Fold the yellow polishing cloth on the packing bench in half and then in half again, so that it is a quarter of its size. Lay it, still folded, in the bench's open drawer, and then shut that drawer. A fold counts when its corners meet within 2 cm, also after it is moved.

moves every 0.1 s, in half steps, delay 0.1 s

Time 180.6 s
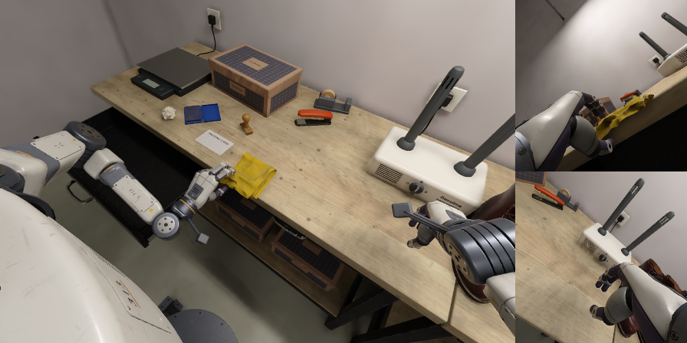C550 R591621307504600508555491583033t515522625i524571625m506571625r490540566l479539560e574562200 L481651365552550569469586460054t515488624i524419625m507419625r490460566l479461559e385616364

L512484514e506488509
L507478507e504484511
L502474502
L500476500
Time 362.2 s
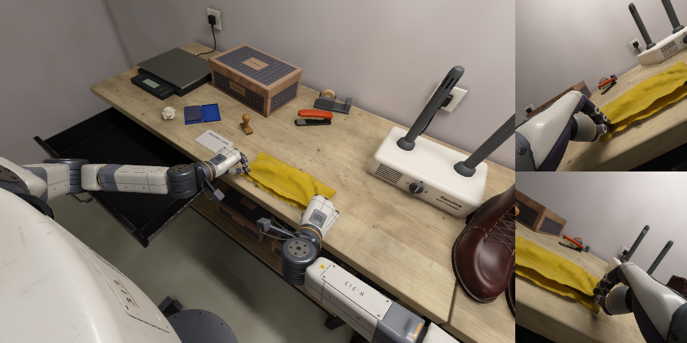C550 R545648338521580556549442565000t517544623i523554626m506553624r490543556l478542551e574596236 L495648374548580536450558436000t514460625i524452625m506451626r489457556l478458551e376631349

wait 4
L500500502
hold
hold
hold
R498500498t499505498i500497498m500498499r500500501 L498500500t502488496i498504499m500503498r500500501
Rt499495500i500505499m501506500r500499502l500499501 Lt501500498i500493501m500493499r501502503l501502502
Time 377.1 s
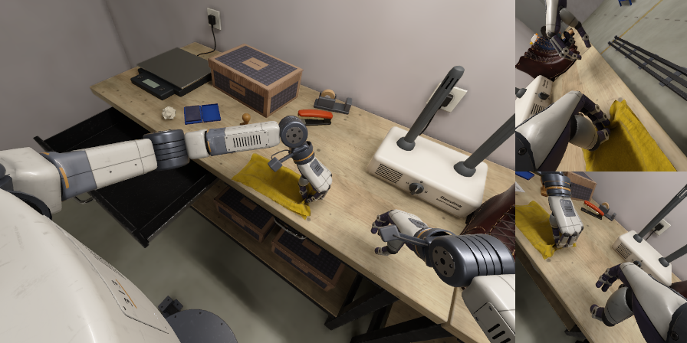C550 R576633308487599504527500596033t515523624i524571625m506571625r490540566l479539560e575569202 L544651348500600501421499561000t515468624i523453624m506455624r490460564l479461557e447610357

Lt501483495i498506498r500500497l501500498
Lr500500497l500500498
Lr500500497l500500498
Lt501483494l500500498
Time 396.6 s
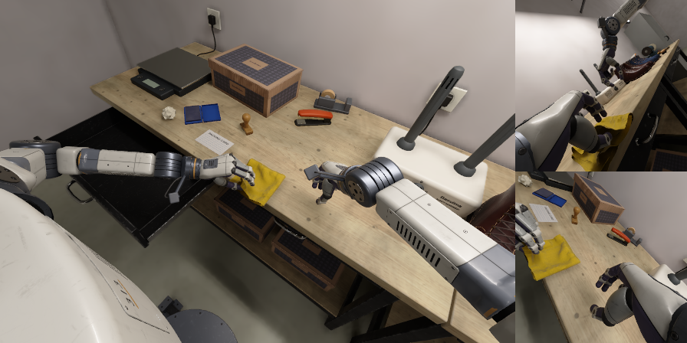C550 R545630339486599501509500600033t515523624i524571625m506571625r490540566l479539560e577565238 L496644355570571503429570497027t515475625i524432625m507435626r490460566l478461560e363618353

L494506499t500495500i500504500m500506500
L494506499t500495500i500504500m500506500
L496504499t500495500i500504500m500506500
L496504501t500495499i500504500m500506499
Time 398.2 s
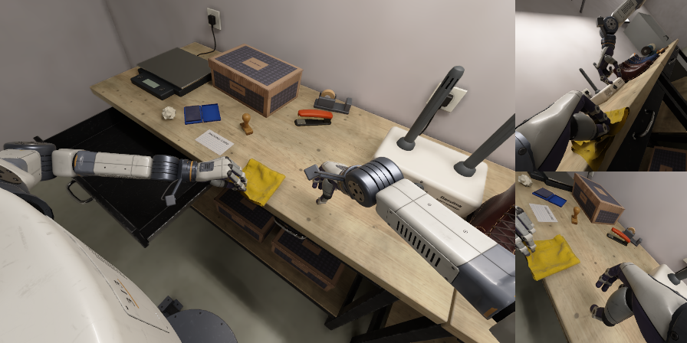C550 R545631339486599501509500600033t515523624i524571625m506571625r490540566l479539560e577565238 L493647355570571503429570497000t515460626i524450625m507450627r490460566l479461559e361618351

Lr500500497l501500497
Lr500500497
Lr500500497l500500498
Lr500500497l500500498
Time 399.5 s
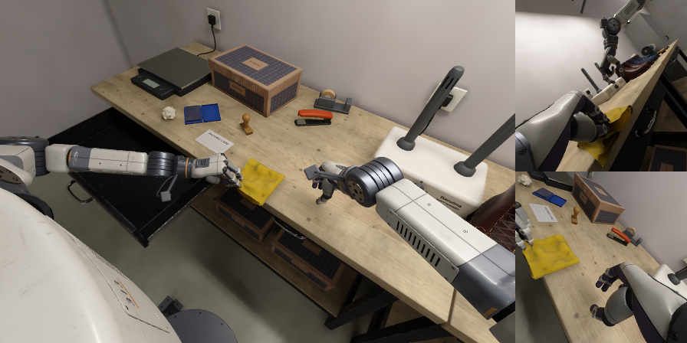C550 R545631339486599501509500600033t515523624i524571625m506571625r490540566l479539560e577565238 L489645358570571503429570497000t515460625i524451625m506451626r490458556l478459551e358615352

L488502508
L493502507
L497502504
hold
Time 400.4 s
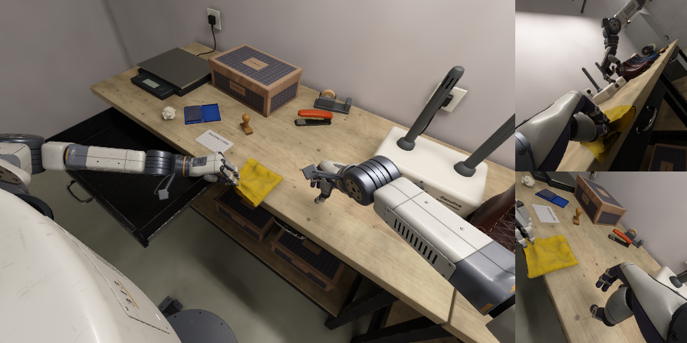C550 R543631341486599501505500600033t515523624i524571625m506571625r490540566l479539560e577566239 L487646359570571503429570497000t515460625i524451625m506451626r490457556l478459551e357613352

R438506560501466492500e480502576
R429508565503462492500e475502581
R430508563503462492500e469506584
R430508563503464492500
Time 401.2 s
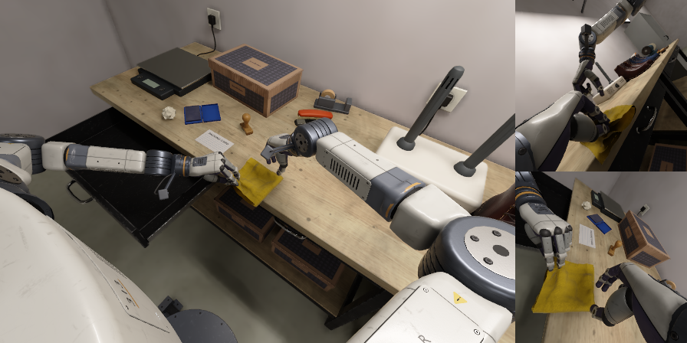C550 R516634367498600500455499589033t515523624i524571625m506571625r490540566l479539560e565570271 L487646359570571503429570497000t515460625i524451625m506451626r490457556l478459551e357613352

R439532554501484496500e446522565
R461550536e462532542
R481564517502498500500e478538522
R495554505
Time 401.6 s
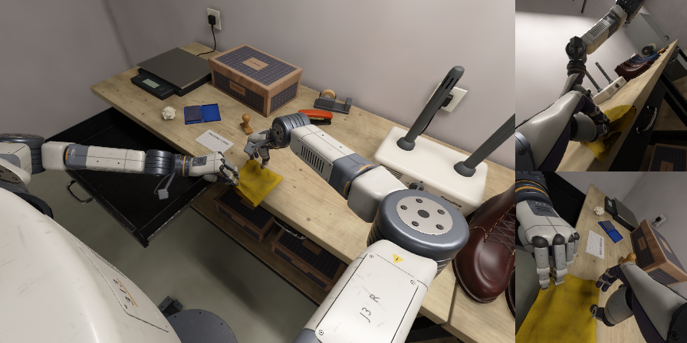C550 R505642376500600500446501584033t515523624i524571625m506571625r490540566l479539560e554576284 L487646359570571503429570497000t515460625i524451625m506451626r490457556l478459551e357613352

R500534502
R500526500
R500522500
R500512500t500504500i500498500m500498500r500500499l500500499
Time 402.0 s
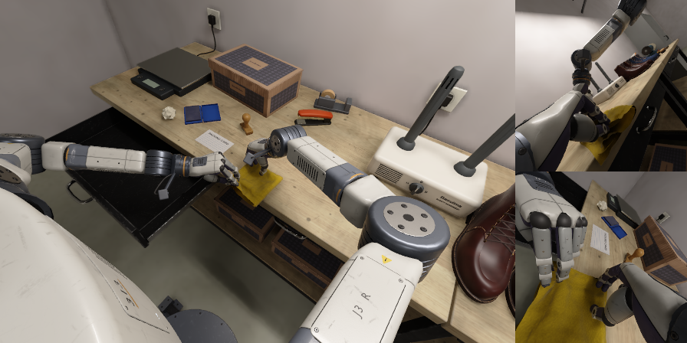C550 R505650377500600500446500584033t515523624i524571625m506571625r490540566l479539560e553581285 L487646359570571503429570497000t515460625i524451625m506451626r490457556l478459551e357613352

Rt501509499i500496500m500496499r500500497l501500497
Rt501510498i500496499m500496499
Rt500506499r500500497l501501497
Rt500501500i500498500r500500497
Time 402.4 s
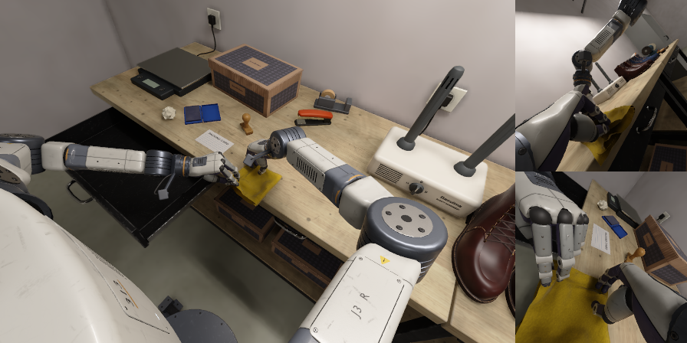C550 R505650377500600501446499584021t516531623i524568624m506567624r490540563l479539557e553582285 L487646359570571503429570497000t515460625i524451625m506451626r490457556l478459551e357613352

Rt499498501i500500501m500500501r500500497l500500498
Rr500501498l500501498
Rl500501499 L500500502
Ri500499500m500499500r500501501l500500501 L497500504
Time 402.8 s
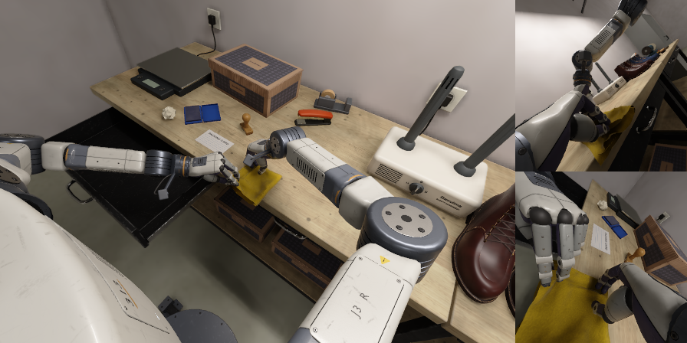C550 R505650377500600501446499584022t515530623i524567625m506567625r490541560l479540554e553582285 L487646359570571503429570497000t515460625i524451625m506451626r490457556l478459551e357613352

Rt500498500l500499502 L493500505
Rr500500502l500499502 L490500508
Rr500500502l500500502 L490500510
L490500510
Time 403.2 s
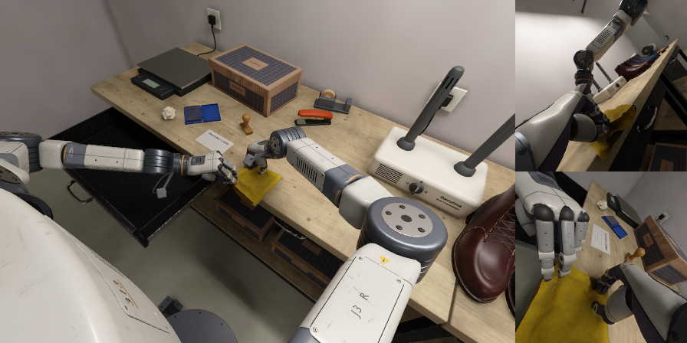C550 R505650377500600501446499584022t515529623i524567625m506566625r490541562l479540556e553582285 L486646361570571503429570497000t515460625i524451625m506451626r490457556l478459551e356611352

Rt500499501r500500502 L490500508
Rl501499501 L491500506
L493500505
hold
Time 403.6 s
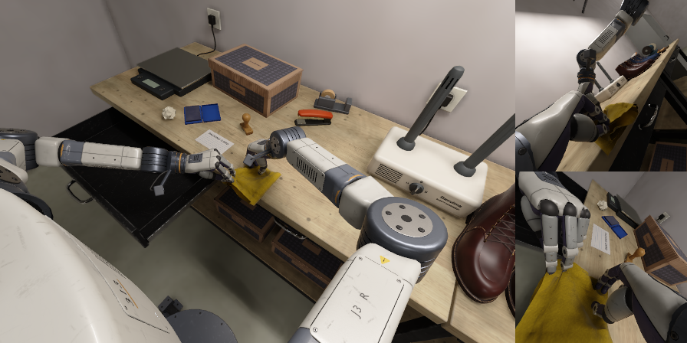C550 R505650377500600501446499584022t515529624i524567625m506566625r490541564l479539558e553582285 L484646362570571503429570497000t515460625i524451625m506451626r490457556l478459551e354609352

L500502502
Rl500500501
hold
L500500500
R502504498494500497500t500496501i500503501m500503501r500499501 L500500502
R503502496489500494500t499486501i500512501m500512501 L497500504
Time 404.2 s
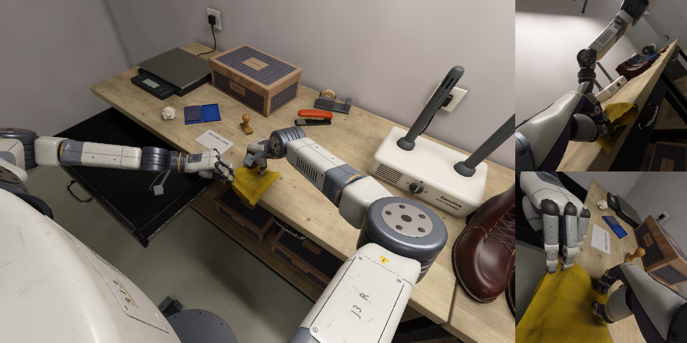C550 R505650377500600500446500584022t515529624i524567625m506566625r490541564l479539559e553582285 L483646362570571503429570497000t515460625i524451625m506451626r490457556l478459551e354609352

R503502496485500491500t499477501i500520501m500521501r500500501l500500501 L495500503
R502502498484500489500t500479500i500521500m500521500 L495502503
R500502498484500489500i500519499m500517499 L495502505
R503504496487500492500i500514498m500512499 L495502507
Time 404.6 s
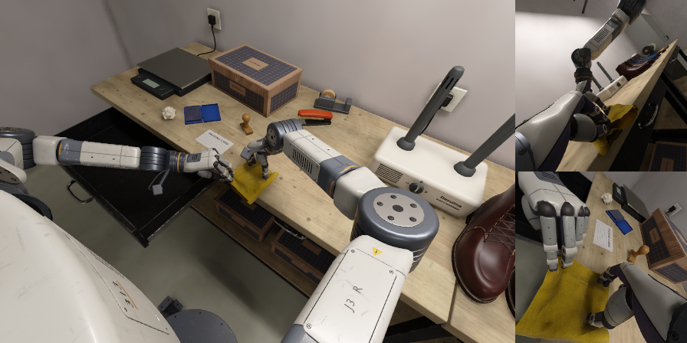C550 R505649376506599491446511584064t515506625i523585626m506587625r491540566l479539560e550579288 L483646363570571503429570497000t515460625i524451625m506451626r490457556l478459551e354608352

R503504496491500494500i501510498m500508499 L497502506
R505506495
R505506495
R505506495t500503500i500495501m500498501 L500502500
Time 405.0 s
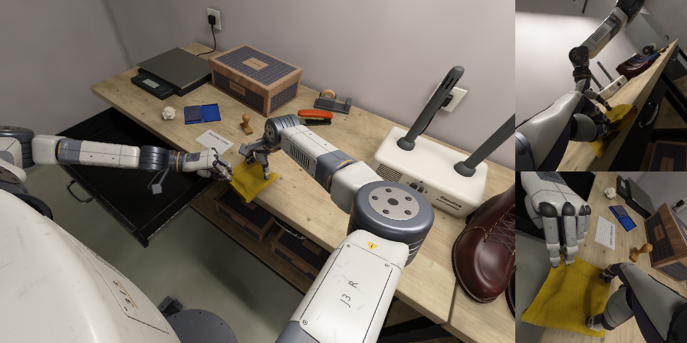C550 R506649375509599487447516583077t515503625i524596624m506595624r491540566l479539560e548578290 L482646363570571503429570497000t515460625i524451625m506451626r490457556l478459551e353607352

R505504495t500507500i500490502m500493501r500500498l500501498
R505504493t500510500i499489502m500491501r500500497l501500497
R508504491t500508500i500491501m500493501l501500497
R508506491500500500500t500504500m500496500r499500497l501500497
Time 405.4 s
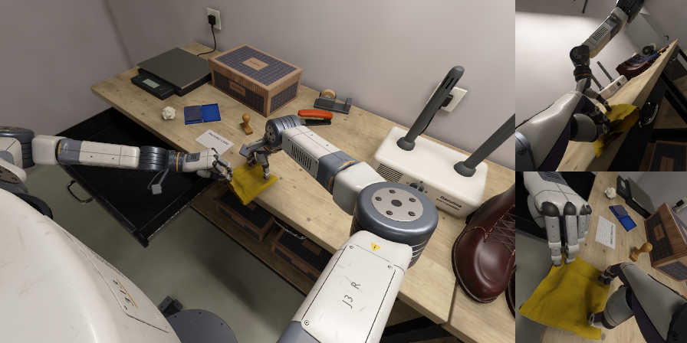C550 R506649374509599487447516583062t515511625i523588626m506588625r491540563l479539557e549577289 L482646363570571503429570497000t515460625i524451625m506451626r490457556l478459551e353608352

R508506491502500500500t500491499i500504499m500504500r499500502l500500502
R506504491502500502500i500506499r500500502l500500502
R505504493504500503500t500492500i500506500e512498488
R505506493506500503500r500500502l500500502e512500490
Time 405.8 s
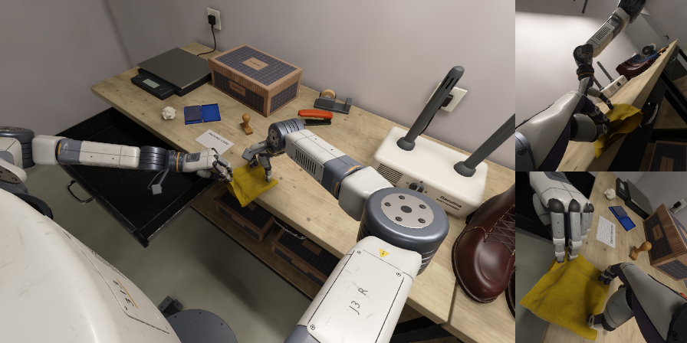C550 R508649372507599489446513583070t515505624i524591625m506590625r490540564l479539558e552578287 L482646363570571503429570497000t515460625i524451625m506451626r490457556l478459551e353608352

R503506494505500505500e512502488
R503506496505500505500l500500501
R503506496507500505500m500501501
R503506496507500505500i500500499
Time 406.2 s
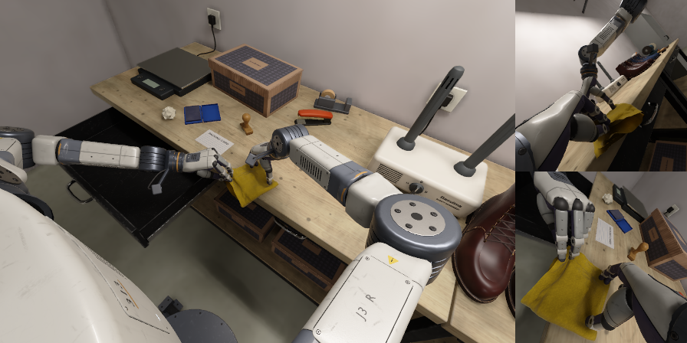C550 R508650372504600494446507584073t515504625i524593625m506591625r490540566l479539560e554578284 L482646363570571503429570497000t515460625i524451625m506451626r490457556l478459551e353608352

R502506498507500505500i500499500
R500506498506500503500
R500506498506500503500i500499500
Ri500499500
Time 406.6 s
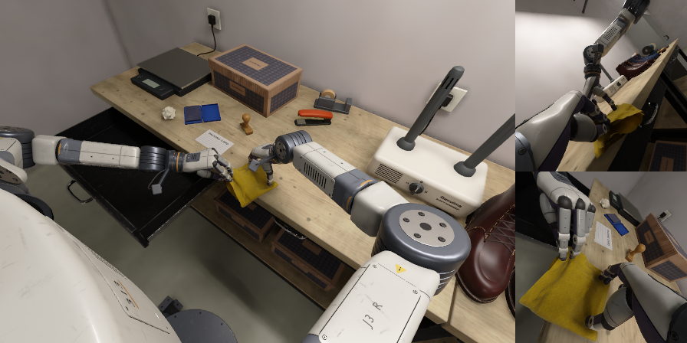C550 R508650372501600500446501584073t515504625i524592625m506591626r490540566l479539560e557580282 L482646363570571503429570497000t515460625i524451625m506451626r490457556l478459551e353608352

Ri500499500m500501500
hold
R500504500
Rt500499499
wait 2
R502504502500498502500 L500502502500498500500
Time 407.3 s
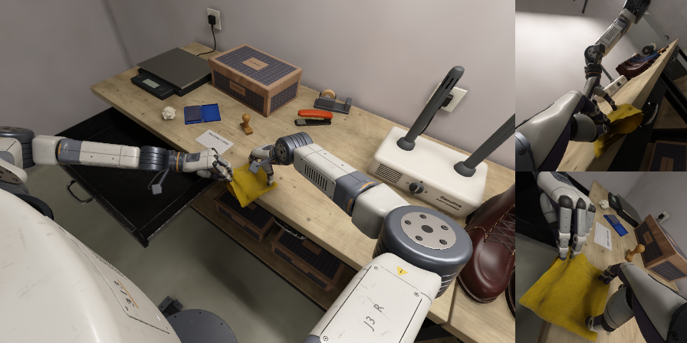C550 R508650372500600501446499584073t515503624i523591625m506591625r490540566l479539560e557580281 L482646363570571503429570497000t515460625i524451625m506451626r490457556l478459551e353608352

R501506506500494502500 L499502504
R500506510500490500500 L499502504500496500500
R502506513500490500500t499500501 L499502504500496500500
R502506513500488500500 L497502504498494500500
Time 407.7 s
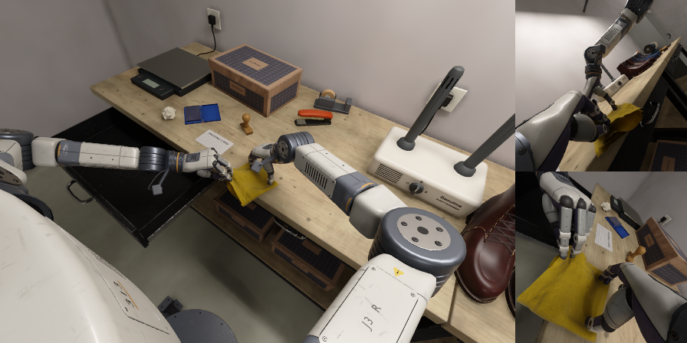C550 R508650373500600501442499581074t516502624i523591625m506590625r490540566l479539560e556582281 L482647364570571504429570496000t515460625i524451625m506451626r490457556l478459551e353609351

R501506514500486500500t498501501 L497500504500494500500
R501506514500486500500t498502500m501502500 L499502504500494500500
R501506516500486500500 L499502506500494500500
R501506516500486500500t497503500 L497504506500494500500
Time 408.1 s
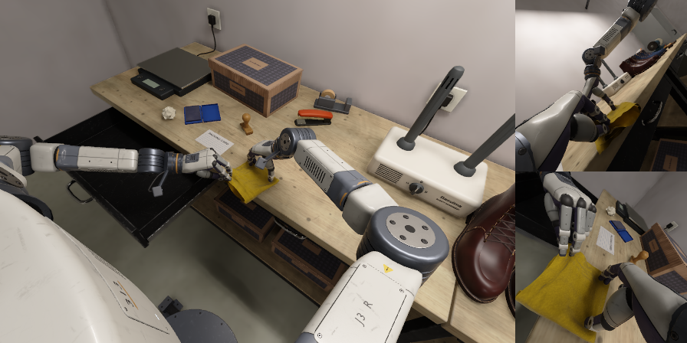C550 R508650376500600501435499576074t516501624i524591625m507591625r490540566l479539560e554585284 L481647364570571507429570492000t515460625i524451625m506451626r490457556l478459551e352612349

R499506516500486500500 L497502504500494500500
R499506514500486500500m499501500 L497502504500494500500
R500506512500486500500 L499502504500494500500
R500506512502488500500 L499502504500496500500
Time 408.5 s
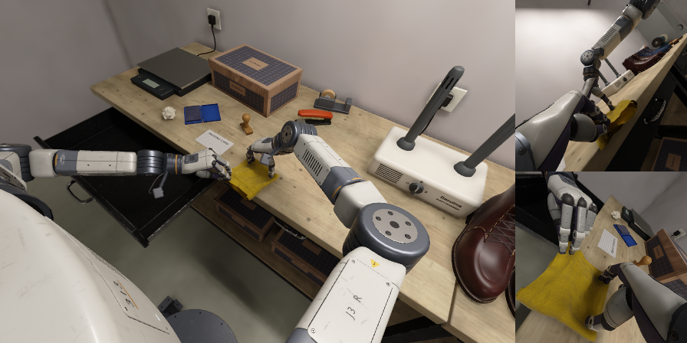C550 R508650378500600501427499569073t515503625i524591625m507591625r490540566l479539560e550588287 L481647365570571510430571489000t515460625i524451625m506451626r490457556l478459551e351615346

R500506512502488500500 L499502504500496500500
R500506510500490500500 L497502504500496500500
R500506510500492502500t497501500 L498502502500496500500
Rm500499500 L500500502
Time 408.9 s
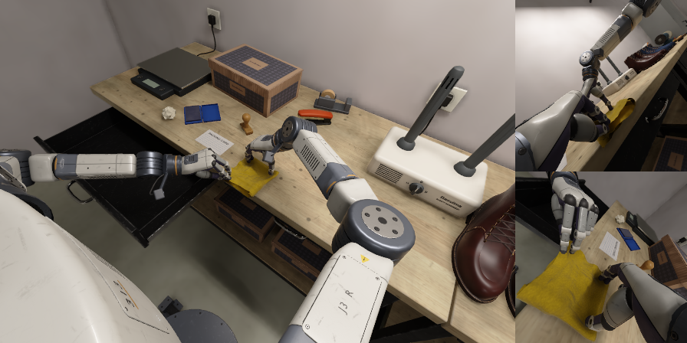C550 R507650380500600501422500563073t515503625i524591625m506591625r490540566l479539560e547589289 L480647366570571512430571487000t515460625i524451625m506451626r490457556l478459551e351617343

hold
hold
hold
R505506505 L503500507499500504500
R507506507 L506500511499500506500
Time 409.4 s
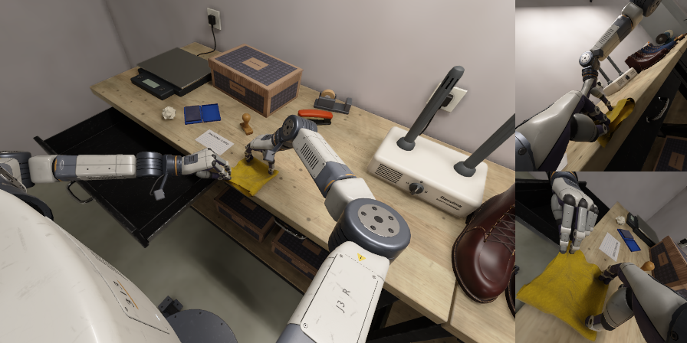C550 R507650381499600501422499562073t515503625i524591625m506591625r490540566l479539560e546590290 L481647366569571513430571487000t515460625i524451625m506451626r490457556l478459551e351618343

R510506510 L510502514497500508500
R512506510 L513502517496500509500
R512506512 L513502517498500510500
R512506512t496500499 L513502517498500510500
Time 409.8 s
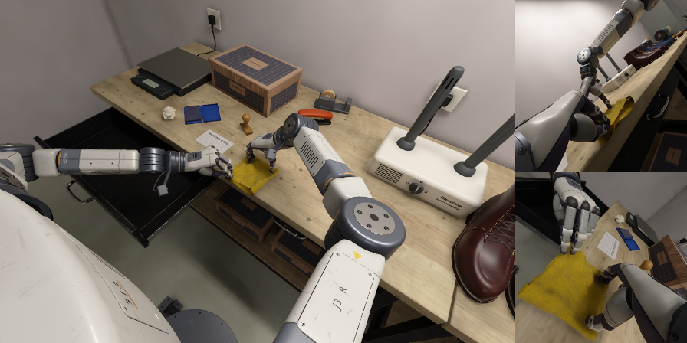C550 R508650383500600500422499562072t515504625i524591625m506591625r490540566l479539560e544590291 L482648368566575511427567486000t515460625i524451625m506451626r490457556l478459551e353615348

R510506512 L511502516499500508500
R508506510 L510500514499500506500
R507504505t497499500
Rt498499500 L502500502500498502500
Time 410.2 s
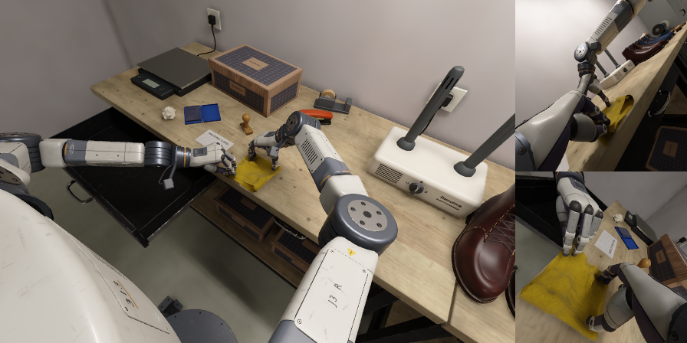C550 R510650385499600501422499562072t514504624i524591625m506591625r490540566l479539560e542590293 L485648371561578511423562486000t515460625i524451625m506451626r490457556l478459551e356612353

hold
hold
Rt499499500m500500501
Rt499498500 L500502502
L500506502
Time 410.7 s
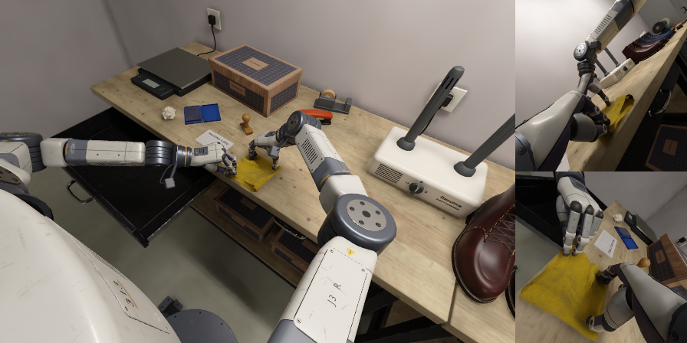C550 R510650385499600501422499562072t514504624i524591625m506591625r490540566l479539560e542590293 L485648371561579511423562485000t515460625i524451625m506451626r490457556l478459551e357612352

Rt500498500 L500508500
Rm500501500 L500508500
R502506500 L500508502
L502508502
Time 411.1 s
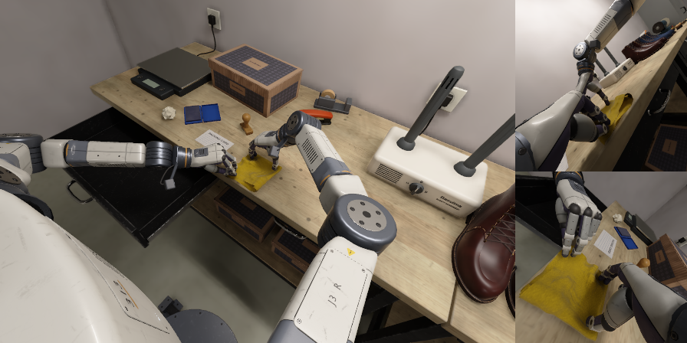C550 R510650385499600501422499562072t514503624i524591625m506591626r490540566l479539560e542590293 L485649371561579511423562485000t515460625i524451625m506451626r490457556l478459551e357613352

R500500500 L500500500t501486495
hold
R502502502t500498500 L502502502
hold
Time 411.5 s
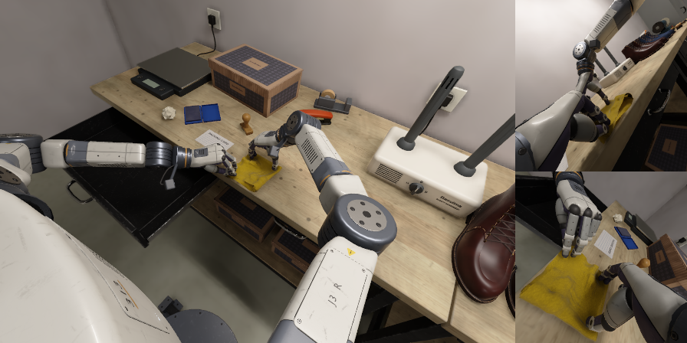C550 R510650385499600501422499562073t514503624i524591625m506591626r490540566l479539560e542590292 L485649371561579511423562485000t515460625i524451625m506451626r490457556l478459551e357613352

Rt500498500
Rm500500499
Rt500500501i500498500m500499499
R502496500t500512500i500488500m500488500
R502486500t500511500i500488500 L500504500
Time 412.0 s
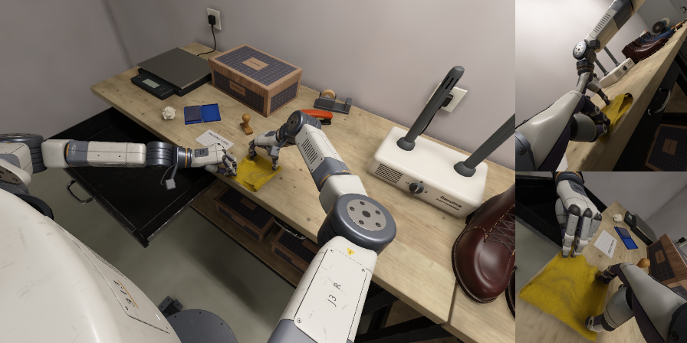C550 R510650385499600501422499562073t515502625i524590625m506591625r490540566l479539560e542590293 L485649372561579511423562485000t515460625i524451625m506451626r490457556l478459551e357613352

R498476498500504500500i500488500m500488500
R493468493500510500500t500509500i500495500m500495500
R489472484500520500500t500508500i500495500m500495500
R485482473500530500500t500501500i500498500m500498500
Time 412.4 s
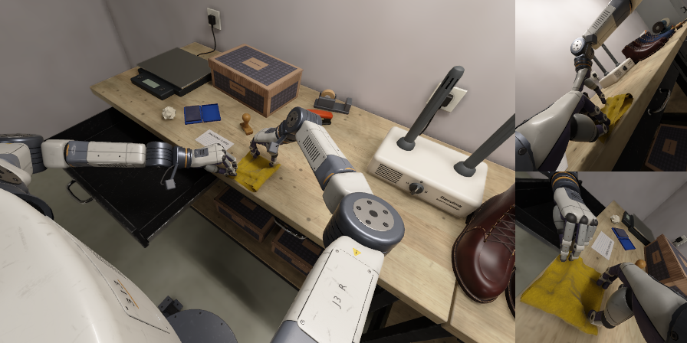C550 R509646384499600501424499565047t515515625i524576625m506577625r490540566l479539560e545588291 L485649372561579511423562485000t515459625i524451625m506451626r490457556l478459551e357613352

R480492466500536500500t500504499i500494499m500494499r500500498l500500498e542462471
R478496464500536500500t500502500i500499500m500499500r500500499l501500500e535454474
R478498466500534502500t500507499i500498500m500498500r500500499l500500499e526452478
R477502467500534502500t500501500i500502500m500501500r500500501l500500501
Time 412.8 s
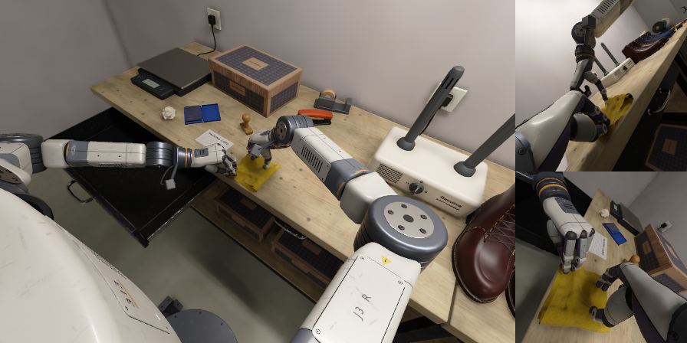C550 R506643378500600501441499581036t515520624i524571625m506572625r490540565l479539559e553580285 L485649371561579511423562485000t515459625i524451625m506451626r490457556l478459551e357613352

R481502470498532502500t500499500i500501500
R483500472498530502500m500501500r500500501
R486498477500524500500
R489500482500520500500
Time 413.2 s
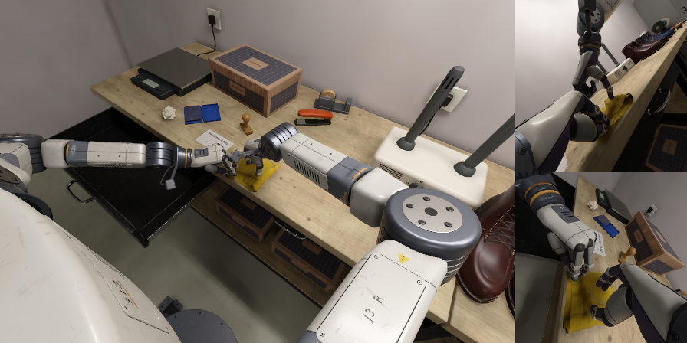C550 R502643371500600501461499592036t515521624i524573625m506573625r490540566l478539560e556572283 L485649371561579511423562485000t515459625i524451625m506451626r490457556l478459551e357612352

R494506489498512500500
R497512495e498496502
R500518500
R500520500
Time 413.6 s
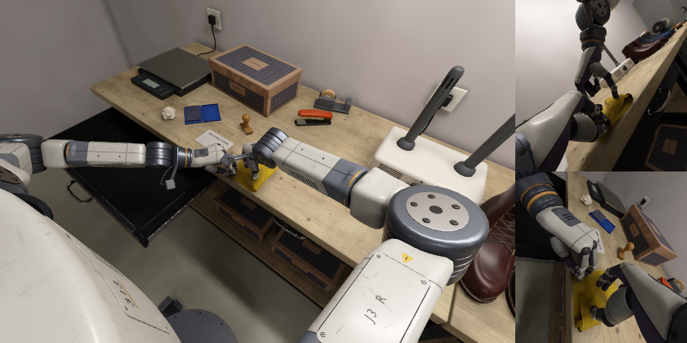C550 R500644368500600500470500595037t515521624i524573625m506573625r490540566l478539560e556570283 L485649371561579511423562485000t515459625i524451625m506451626r490457556l478459551e357613352

R502520500
R502516500
R502512500
R500510500
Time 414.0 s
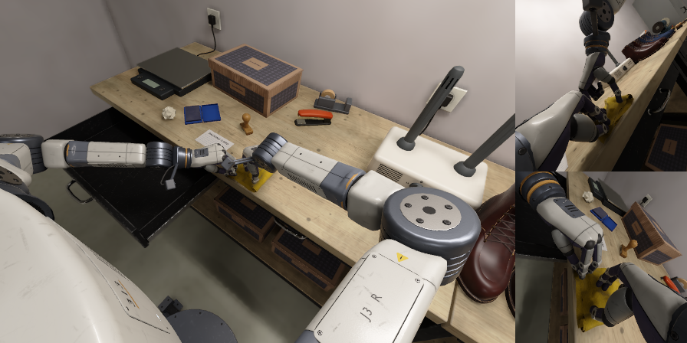C550 R500648368500600500469500595037t515521624i524573625m506573625r490540566l478539560e555572283 L485649371561579511423562485000t515459625i524451625m506451626r490457556l478459551e357613352

R502506498
R507504495
R512502492
R514502490
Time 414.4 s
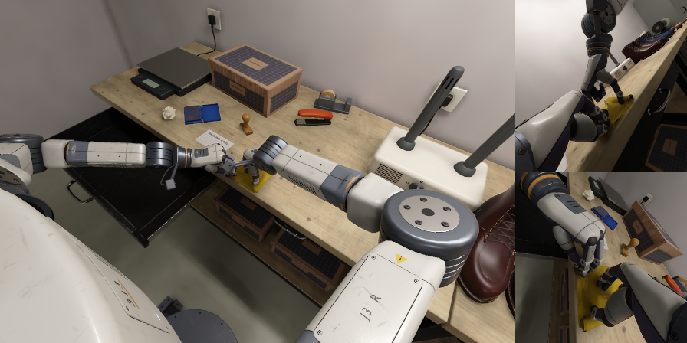C550 R501649368500600500469500595037t515521624i524573625m506573625r490540566l478539560e556573283 L485649371561579511423562485000t515459625i524451625m506451626r490457556l478459551e357613352

R514500490
R514500490
R514502490
R514502492
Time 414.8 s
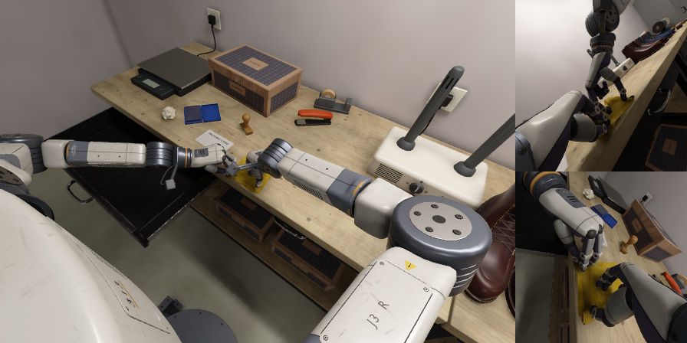C550 R504650366500600500469500595037t515521624i524573625m506573625r490540566l478539560e558573280 L485649371561579511423562485000t515459625i524451625m506451626r490457556l478459551e357613352

R509502496
R502504498
R500506500
R500506500
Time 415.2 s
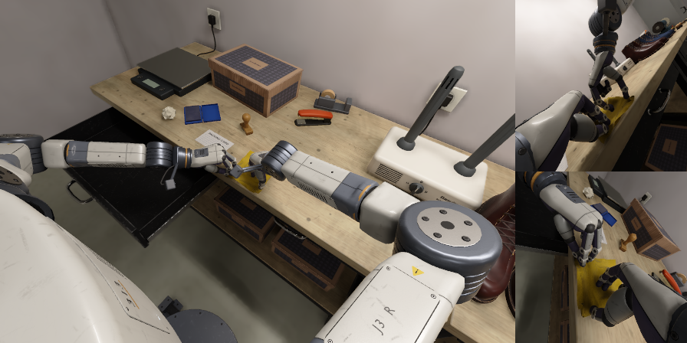C550 R505650364500600500469500595037t515521624i524573625m506573625r490540566l478539560e559573279 L485649371561579511423562485000t515459625i524451625m506451626r490457556l478459551e357613352

hold
R500506500
Rt500499500
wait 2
L502500502
Rm500500501 L504498503t501492497i499500499m500502497r500501502l500500501
Rt500499501 L506496501t500502499i500493500m500493499r500502507l501502506
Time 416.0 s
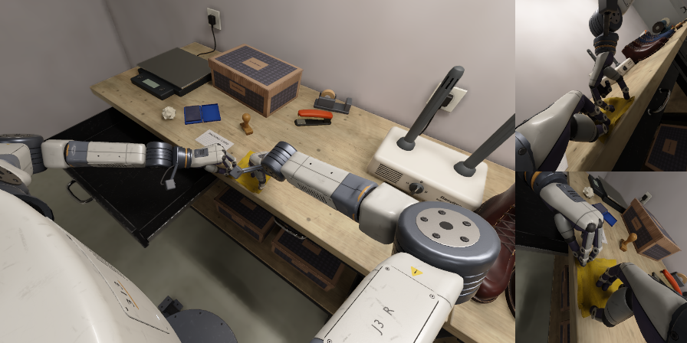C550 R505650364500600501469499595037t515521624i524573625m506573625r490540566l478539560e559574279 L485649372561579511423562485000t515460625i524451625m506451626r490457556l478459551e357613352

Ri500501501 L508494501t500508499i500488501m500488499r500502505l501502507
L506494501t500510500i500487501m500488500r500501503
L504496503i500492499m500493500r500500502l500500503
L501498504t500503500i500497499m500498500
